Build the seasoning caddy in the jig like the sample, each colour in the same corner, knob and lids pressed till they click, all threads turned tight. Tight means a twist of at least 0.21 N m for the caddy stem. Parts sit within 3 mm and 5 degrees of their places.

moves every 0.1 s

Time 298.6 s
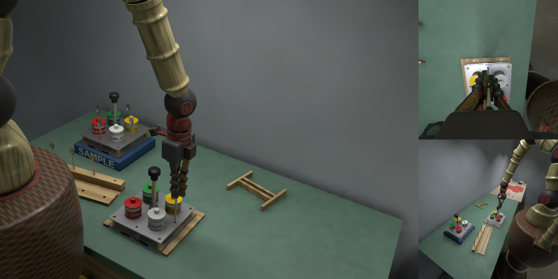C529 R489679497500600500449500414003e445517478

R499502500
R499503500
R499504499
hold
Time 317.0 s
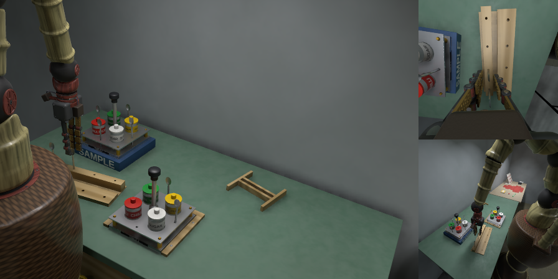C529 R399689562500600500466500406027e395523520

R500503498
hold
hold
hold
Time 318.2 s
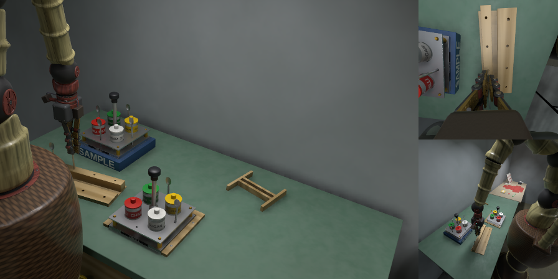C529 R399689562500600500466500406004e395524521

hold
hold
R500492499
R500484499
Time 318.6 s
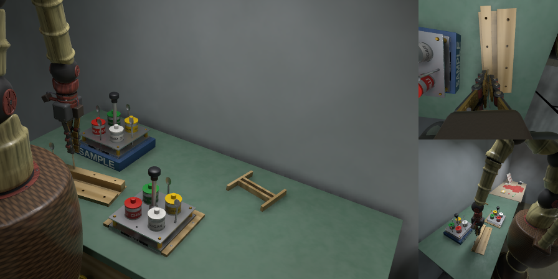C529 R399688562500600500466500406004e395523520

R500475499
R501470497
R507468492500501500500
R514471484
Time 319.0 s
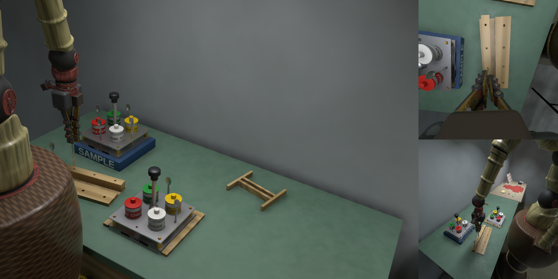C529 R400676560500600501465501406004e394515513

R522476477500502500500
R529481470499502500500
R535486464499503500500
R538488461499503499500
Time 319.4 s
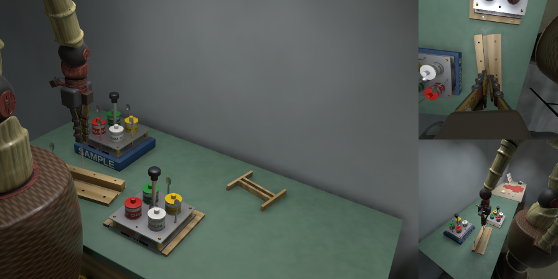C529 R412670547499600500462500407004e400508501

R539490459500503499500
R540490459500503499500
R540490458499503499500
R540490458499503499500
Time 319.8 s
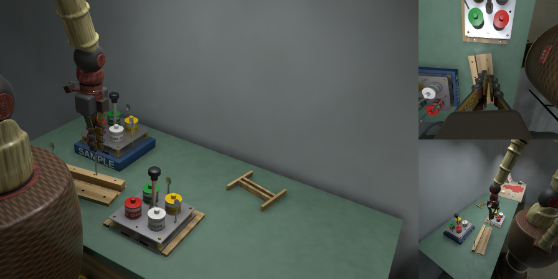C529 R427666530499600501458500409004e406503489

R540490458499503499500
R540490458499503499500
R540490459
R540491459499502498500
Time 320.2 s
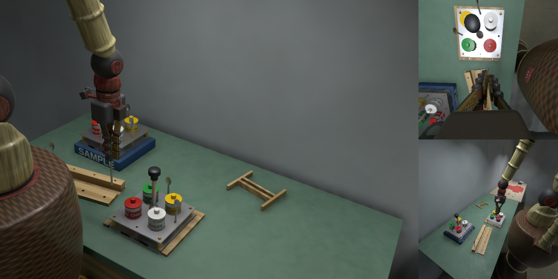C529 R440663515499600501455501410004e410500478

R540495459499503498500
R539501459498503499500
R536510463498503499500
R531518468499503499500
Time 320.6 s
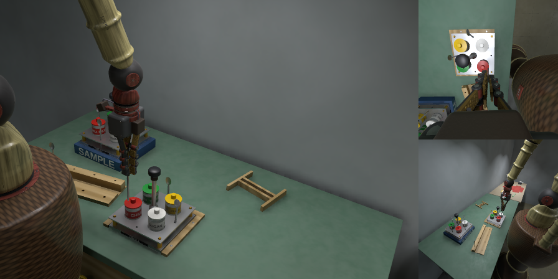C529 R454663498499600501452500412004e417501472

R523522475499502499500
R517520482499502499500
R510515489
R505510493
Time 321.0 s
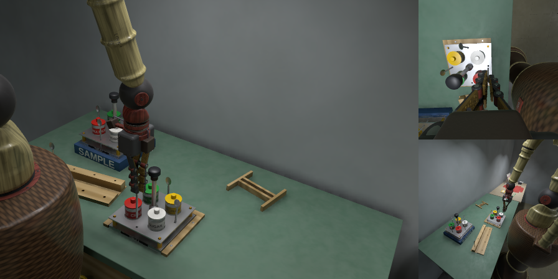C529 R462672490499600500449500414004e427506472

R501504497
hold
hold
hold
hold
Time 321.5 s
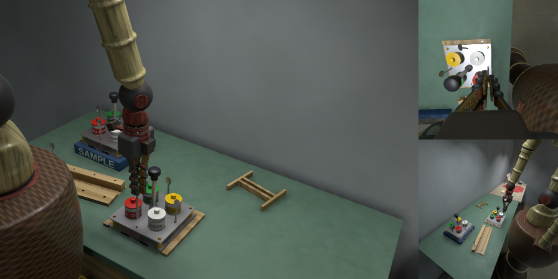C529 R462673490500600500449500414004e428506472

hold
hold
R499499500
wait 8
R499505499
